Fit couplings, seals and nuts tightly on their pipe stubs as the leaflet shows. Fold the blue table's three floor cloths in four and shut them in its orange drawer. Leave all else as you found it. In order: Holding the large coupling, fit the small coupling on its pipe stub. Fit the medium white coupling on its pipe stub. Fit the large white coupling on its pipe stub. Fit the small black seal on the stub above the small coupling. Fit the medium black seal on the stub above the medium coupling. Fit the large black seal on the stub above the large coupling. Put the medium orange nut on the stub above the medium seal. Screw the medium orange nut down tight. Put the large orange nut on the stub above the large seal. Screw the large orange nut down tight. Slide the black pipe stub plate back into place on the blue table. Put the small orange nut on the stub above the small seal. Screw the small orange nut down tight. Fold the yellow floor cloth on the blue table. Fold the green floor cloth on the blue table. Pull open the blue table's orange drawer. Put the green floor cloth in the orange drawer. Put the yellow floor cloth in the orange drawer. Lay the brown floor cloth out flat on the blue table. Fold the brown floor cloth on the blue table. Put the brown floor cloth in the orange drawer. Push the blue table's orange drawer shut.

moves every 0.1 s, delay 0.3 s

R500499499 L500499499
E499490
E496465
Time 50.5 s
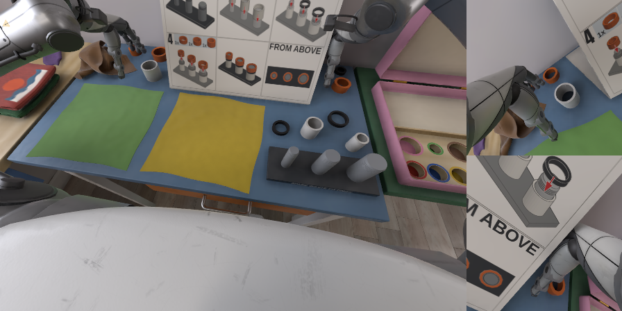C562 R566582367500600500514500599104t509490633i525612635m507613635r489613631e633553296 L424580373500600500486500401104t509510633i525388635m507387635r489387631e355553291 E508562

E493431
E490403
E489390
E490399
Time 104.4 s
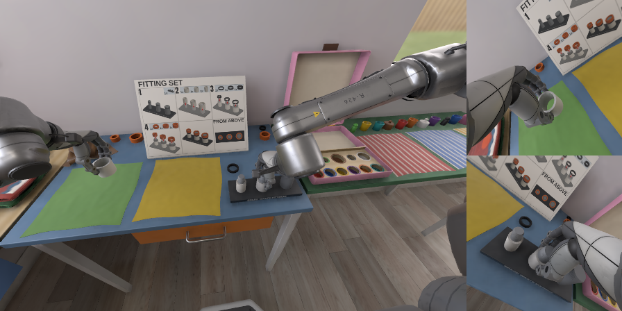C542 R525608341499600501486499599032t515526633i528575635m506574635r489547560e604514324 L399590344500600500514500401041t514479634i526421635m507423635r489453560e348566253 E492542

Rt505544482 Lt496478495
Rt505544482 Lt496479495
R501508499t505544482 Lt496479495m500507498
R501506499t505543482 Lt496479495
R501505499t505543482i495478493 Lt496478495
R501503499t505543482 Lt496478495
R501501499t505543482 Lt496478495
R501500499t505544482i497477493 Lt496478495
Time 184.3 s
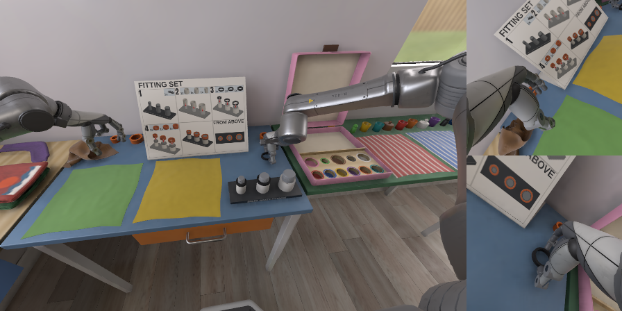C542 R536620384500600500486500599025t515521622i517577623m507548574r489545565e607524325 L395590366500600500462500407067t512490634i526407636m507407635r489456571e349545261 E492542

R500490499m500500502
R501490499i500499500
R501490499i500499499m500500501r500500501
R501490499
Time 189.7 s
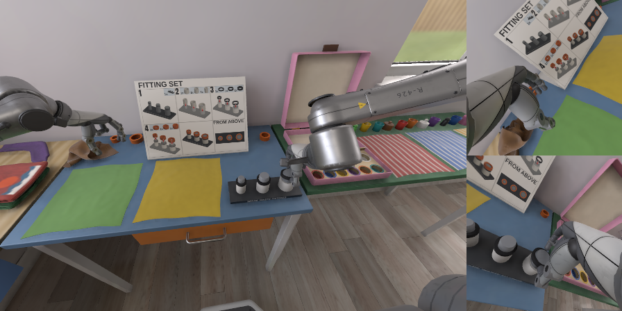C542 R545601343500600505504495600025t515522622i517578623m507547576r489544567e621511308 L395590366500600500462500407067t512490634i526407636m507407635r489456571e349545262 E492542

hold
Rt500500501
Rt500501500
hold
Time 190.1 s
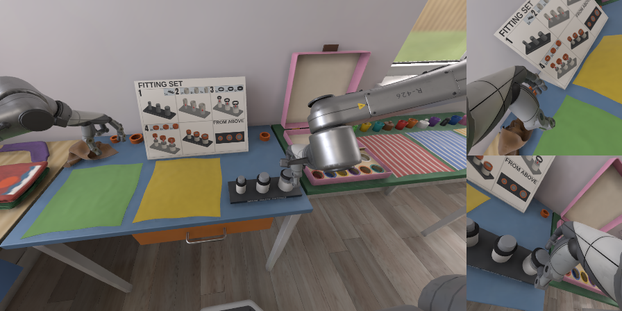C542 R545602343500600505504495600029t515519622i516581623m507547580r489544571e621511308 L394590366500600500462500407067t512490634i526407636m507407635r489456571e349545262 E492542

R500501499
R500502499
R501502499
R501502500
R501502500
R500502499
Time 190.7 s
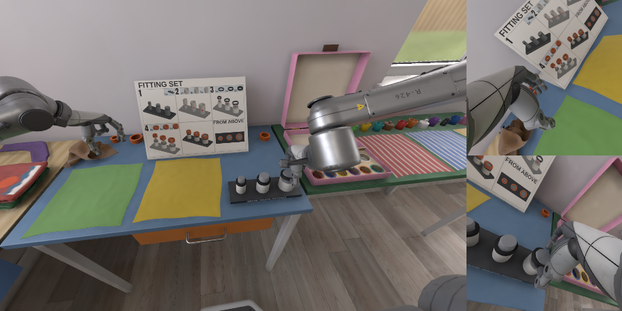C542 R545602343500600505504495600029t515520622i516582624m507547580r489544571e621512309 L394590366500600500462500407067t512490634i526407636m507407635r489456571e349545262 E492542

R500502499
R500502499
hold
hold
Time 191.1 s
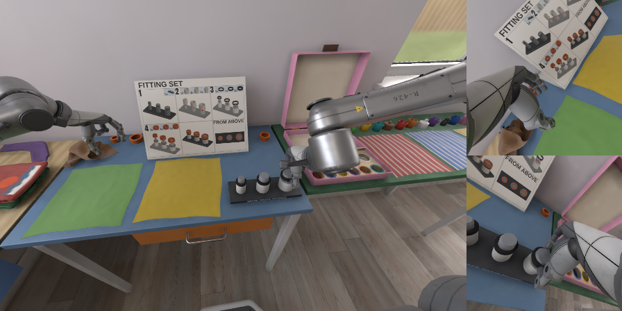C542 R545603343500600505504495600029t515519622i516582624m507547580r489544571e621512309 L394590366500600500462500407067t512490634i526407636m507407635r489456571e349545262 E492542

Rt500501499
hold
hold
hold
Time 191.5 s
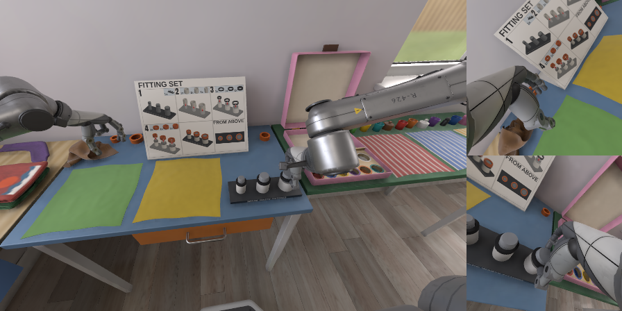C542 R545604343500600505504495600029t515519622i516582624m507547580r489544571e620513309 L394590366500600500462500407067t512490634i526407636m507407635r489456571e349545262 E492542

hold
hold
R501500500t500501500
R501502500499500500500
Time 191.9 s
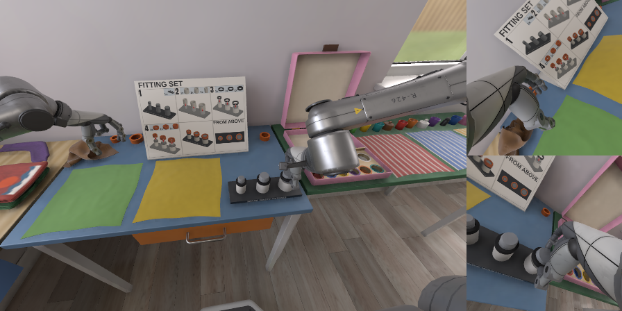C542 R545604343500600505504495600029t515520622i516582624m507547580r489544571e620513309 L394590366500600500462500407067t512490634i526407636m507407635r489456571e349545262 E492542

R500502500498500500500e496498503
R500502501498500500500t500501501
R500502501498500500500
R501503500498500500500
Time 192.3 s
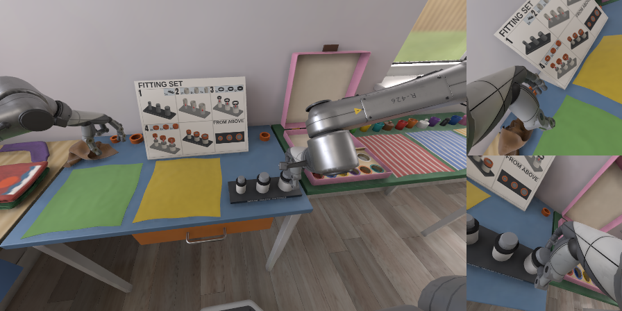C542 R545604343500600504504496600029t515520622i516582624m507547580r489544571e620513310 L394590366500600500462500407067t512490634i526407636m507407635r489456571e349545262 E492542

hold
hold
Rt500504500i500496500
Rt501514498i502487497m500500497r500500498
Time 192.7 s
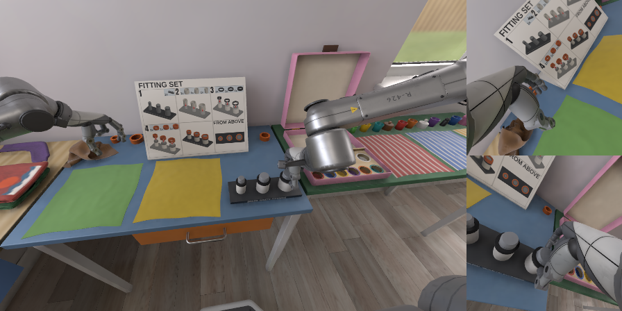C542 R545606343500600501504499600030t514519623i516582623m507547580r489544571e620512310 L395590366500600500462500407067t512490634i526407636m507407635r489456571e349546262 E492542

Rt501517496i502484495r500500497
Rt501513497i502489497m500500496r500500497
Rt500509499i501492499m500500497r500500497
Rt500508499m500500497r500501497
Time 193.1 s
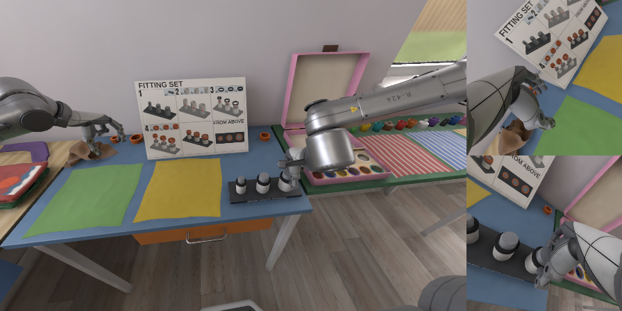C542 R545606344500600501504499600028t514519623i517581623m507547579r489544571e620512310 L394590366500600500462500407067t512490634i526407636m507407635r489456571e350546262 E492542

Rt500506499i500495499
R501503499t500505500i500497500m500499500r500501500
R501504499
R501505499
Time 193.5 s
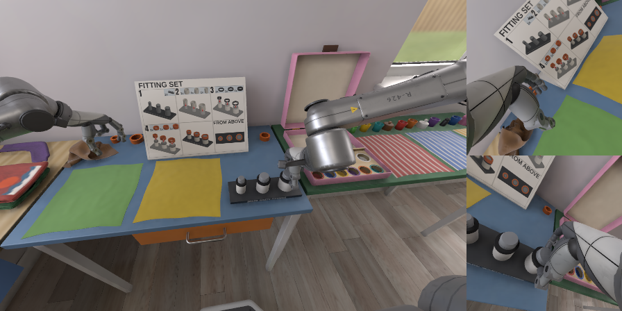C542 R545605344500600501504499600028t515519623i517580623m507547575r489544566e620512310 L394590366500600500462500407067t512490634i526407636m507407635r489456571e349546262 E492542

R501507499t500505499m500501501r500499501
R501507499
R501507499
Rt500508499
